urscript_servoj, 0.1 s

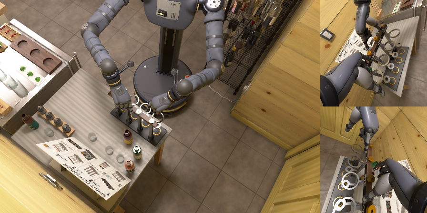R joints 74 25 -59 76 71 -72 -2, 654 -68 285, 0 0 -100, 69 73 0, 72, tips 15 -12 123, 15 106 124, 6 43 74, -10 40 66, -21 39 60. L joints 62 19 -34 76 64 -89 -26, 634 95 286, 0 0 -100, -48 88 0, 72, tips 15 12 123, 15 -105 124, 6 -44 74, -10 -40 66, -21 -39 60. Torso joints 739. Base. Camera 1161 193 1463, -41 -7 -91, -26 96 4
servoj([1.2945, 0.4297, -1.0321, 1.3333, 1.2348, -1.2567, -0.0426]) # right
rq_move(64) # right
set_thumb([0.015, -0.012, 0.123]) # right
set_index([0.015, 0.106, 0.124]) # right
set_middle([0.006, 0.043, 0.074]) # right
set_ring([-0.010, 0.040, 0.066]) # right
set_little([-0.021, 0.039, 0.060]) # right
servoj([1.0893, 0.3276, -0.5898, 1.3319, 1.1243, -1.5519, -0.4454]) # left
rq_move(64) # left
set_thumb([0.015, 0.012, 0.123]) # left
set_index([0.015, -0.105, 0.124]) # left
set_middle([0.006, -0.044, 0.074]) # left
set_ring([-0.010, -0.040, 0.066]) # left
set_little([-0.021, -0.039, 0.060]) # left
set_torso([0.739])
set_base([0.000, 0.000, 0.0000])

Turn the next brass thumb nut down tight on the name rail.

servoj([1.2976, 0.4152, -1.0349, 1.3225, 1.2291, -1.2553, -0.0381]) # right
rq_move(65) # right
set_index([0.015, 0.105, 0.124]) # right
set_middle([0.006, 0.044, 0.074]) # right
set_little([-0.022, 0.039, 0.059]) # right
servoj([1.0913, 0.3174, -0.5958, 1.3370, 1.1171, -1.5510, -0.4312]) # left
rq_move(65) # left
set_middle([0.006, -0.044, 0.075]) # left
set_little([-0.021, -0.038, 0.060]) # left
set_base([0.000, 0.000, 0.0001])
